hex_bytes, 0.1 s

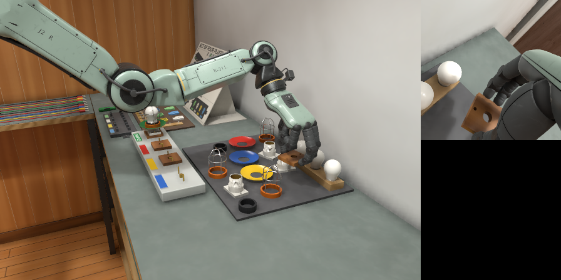R 209 405 841, 0 100 1, 55 0 -83, 54, tips 20 17 149, 31 90 150, 8 90 150, -13 50 68. Base. Camera 512, -1 39 92, 100 3 0

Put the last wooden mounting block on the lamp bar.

7927A47B67F880C741A97800800800800800800800800800800800800800800800
